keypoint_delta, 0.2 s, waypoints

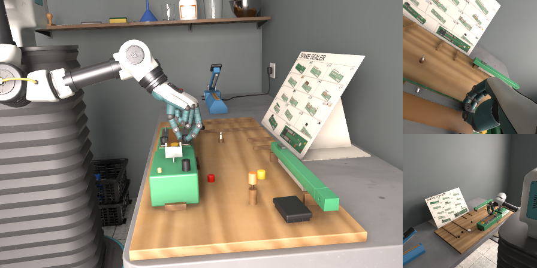R -52 223 799, 0 100 1, 99 0 -13, 9, tips 14 35 124, 23 60 126, 5 58 124, -10 42 56, -22 41 51. Base. Camera 315, -1 27 96, 100 5 0

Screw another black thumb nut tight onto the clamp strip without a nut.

R502499502511500507486500490t506530486i497484494m500487493r500500500l501499501 B500500500
